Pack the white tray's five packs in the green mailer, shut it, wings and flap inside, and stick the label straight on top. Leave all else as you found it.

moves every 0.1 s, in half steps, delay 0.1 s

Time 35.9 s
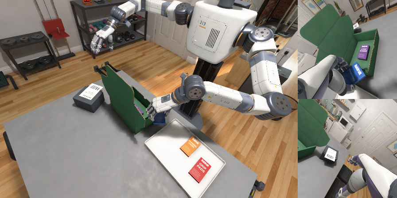C547 R444611441485597479443474422096t515488623i521606624m504606625r487607622l472604602e496571547 L520633348499600500600501507050t515489624i521423625m504424625r487424622l472427609e625600334

L407504576501438502500
L406510571500440500500
L407514566500440500500
L410512563498442501500
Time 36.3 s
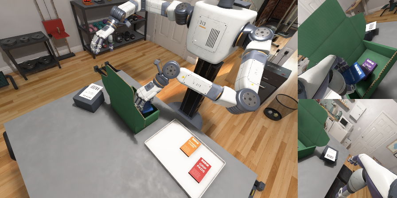C547 R444611441485597479443474422096t515488623i521606624m504606625r487607622l472604602e496571547 L504634361498600499590502543050t515489624i521423625m504424625r487424622l472427609e607603342

L440508544498460501500t499487499
L474504520
hold
hold
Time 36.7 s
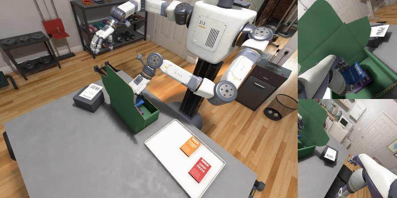C547 R444611441485597479443474422096t515488623i521606624m504606625r487607622l472604602e496571547 L494635369498600498578503562050t514489624i521423625m504424625r487424622l472427609e590604353

hold
hold
hold
hold
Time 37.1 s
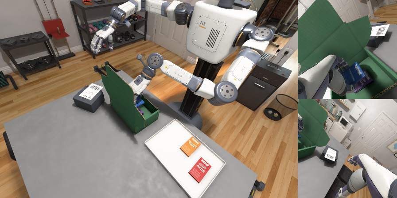C547 R444611441485597479443474422096t515488623i521606624m504606625r487607622l472604602e496571547 L494635369498600498579502562050t514489624i521423625m504424625r487424622l472427609e590604353

L499502498
hold
hold
hold
L501532502e503508503
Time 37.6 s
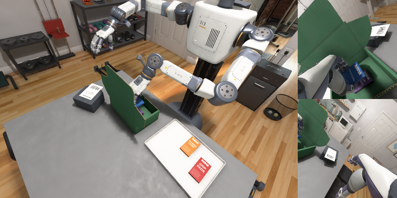C547 R444611441485597479443474422096t515488623i521606624m504606625r487607622l472604602e496571547 L494635368498600498579502562050t514489624i521423625m504424625r487424622l472427609e590604353

L501566502e509522508
L500584500
L498576501500500500500
L498558501
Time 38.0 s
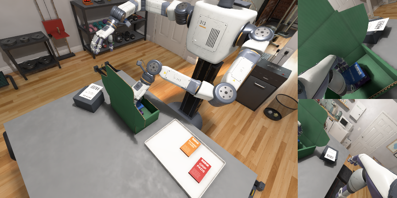C547 R444611441485597479443474422096t515488623i521606624m504606625r487607622l472604602e496570547 L494646368499600498578502562050t514489624i521423625m504424625r487424622l472427609e592608354

L501538502
L502520499
hold
hold
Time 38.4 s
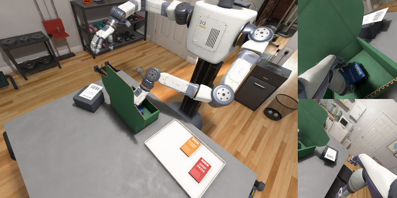C547 R444611441485597479443474422096t515488623i521606624m504606625r487607622l472604602e496570547 L494655369499600498578502562050t514489624i521423625m504424625r487424622l472427609e593612356

L500500500
hold
L500498500t500494500i500503500m500502500r500501500
L500496500t501500500i500500501m500501500r500501500
L500484500t500502500i500498500m500498500r500498500l500498500
L500466500t500504500i500496500m500496500r500495500l500495500
L500438500t500509500i500488500m500487500r500485500l500486500
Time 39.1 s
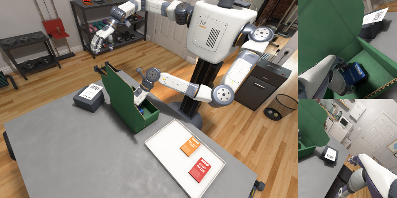C547 R444611441485597479443474422096t515488623i521606624m504606625r487607622l472604602e496570547 L494654369499600498578502562053t515491625i521422626m504423625r487424622l472427609e593611356

L504410499500502500500t500507500r500487500l500483499e491458477
L528400490500516500500t500503500i500493500m500492500
L570408476499536498500t500499500
L604428464501554498500
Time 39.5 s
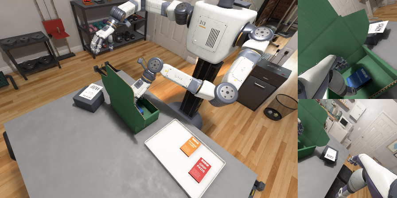C547 R444611441485597478443474422096t515488623i521606624m504606625r487607622l472604602e496571547 L497635367498600498583503556072t515498625i521411626m504411625r487410622l472409609e597603348

L621440459502564499500
L626452453502566499500t500499500
L623464450502566499500
L618480441502568499500
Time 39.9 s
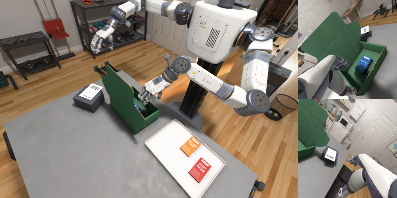C547 R444611440485596478444474422096t515488623i521606624m504606625r487607622l472604602e496571547 L521624359498600499599502517070t515496625i521411626m504411625r487410622l472408608e624598334

L612500435502568499500
L607520422502568499500
L598540414502566499500
L589554406502566499500
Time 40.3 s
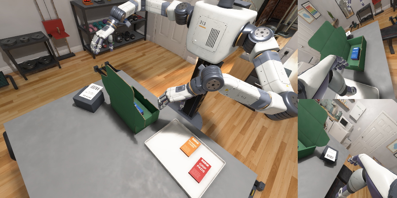C547 R444611441485596478444474422096t515488623i521606624m504606625r487607622l472604602e496571547 L543625345498600500595502470070t515496625i521411626m504411625r487410622l472408608e647595332

L583566403500564500500
L577574405500560500500
L569578416499554498500e497508503
L556578434499542498500
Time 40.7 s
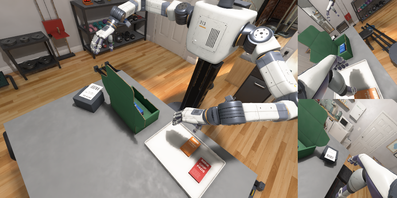C547 R444611441485597478443474422096t515488623i521606624m504606625r487607622l472604602e496571547 L558636329498600501577502437070t515496625i521411626m504411625r487410622l472408608e652597333

L531578462500526500500
L515564485500512500500
L505534495
hold
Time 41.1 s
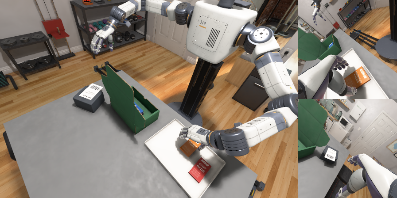C547 R444611441485597479443474422096t515488623i521606624m504606625r487607622l472604602e496570547 L566652319499600502562502422070t515496625i521411626m504411625r487410622l472408608e650600334

hold
hold
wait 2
L500498500
hold
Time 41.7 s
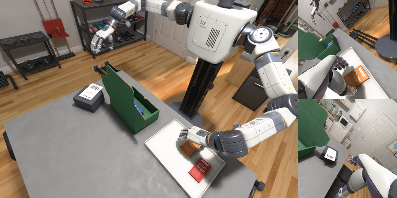C547 R444611441485597479443474422096t515488623i521606624m504606625r487607622l472604602e496570547 L566652319499600501562502422070t515496625i521411626m504411625r487410622l472408608e650600334

hold
hold
L500514500
L500526500
L500532500
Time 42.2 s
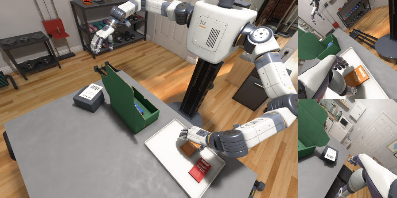C547 R444611441485597479443474422096t515488623i521606624m504606625r487607622l472604602e496570547 L566653319499600501562502422070t515496625i521411626m504411625r487410622l472408608e650601334

L500528500
L500526500
L500522500
L500514500
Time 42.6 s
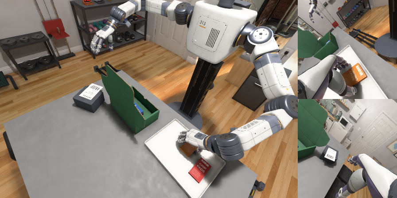C547 R444611441485597479443474422096t515488623i521606624m504606625r487607622l472604602e496570547 L566658319499600502562502422070t515496625i521411626m504411625r487410622l472408608e649603335

hold
hold
Lt500489500i500510500m500512500r500511500l500512501
hold
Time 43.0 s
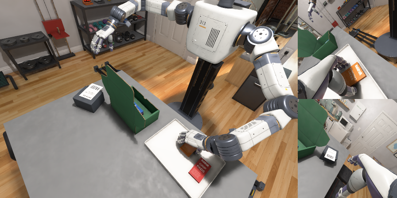C547 R444611441485596478443474422096t515488623i521606624m504606625r487607622l472604602e496570547 L566660319499600501562502422070t515496625i521411626m504411625r487410622l472409609e649603335

L500504500t500489500i500510500m500512500r500511500l500511500
Lt500490500i500511500m500511500r500512500l500509499
Lt501499500i500507500m500501500r500506500l500504500
Lt501496499i500500499r500504500
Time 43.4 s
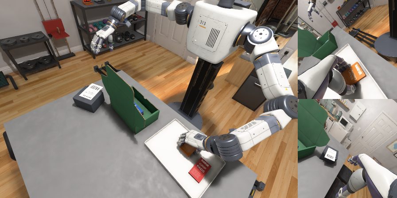C547 R444611441485597478443474422096t515488623i521606624m504606625r487607622l472604602e496570547 L566660319499600501562501422051t514490625i521424626m504424626r487425622l472425609e649603335

Lt501490499i500500499m500499499
L502504499t501486499i500502499m500502499
L502494499
L501478502t500486499i500507499m500505499l500503500
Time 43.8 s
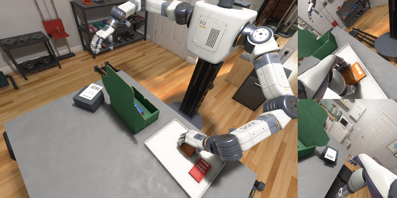C547 R444611441485597479443474422096t515488623i521606624m504606625r487607622l472604602e496570547 L566660319499600501562501422051t515489624i521423625m504423625r487425622l472425609e649603335

L495452504500498500500
L490426507500494500500r501503499
L471418521500480500500e507470488
L439426540500462500500t499487499
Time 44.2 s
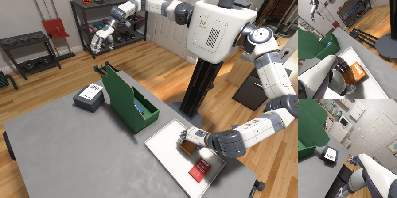C547 R444611441485597479443474422096t515488623i521606624m504606625r487607622l472604602e496570547 L565651320499600501564501423050t516489624i521423625m504424625r487425622l472427609e650601334

L413442560500446500500
L397450569502438499500
L394458572501434502500
L394466574501434502500
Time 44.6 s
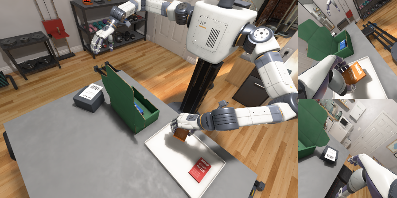C547 R444611441485597479443474422096t515488623i521606624m504606625r487607622l472604602e496571547 L547637332499600501588501453050t515489624i521423625m504424625r488425622l472428609e645598333

L394472574501434502500
L396480572501434502500
L395490570499436502500
L399498569498438501500
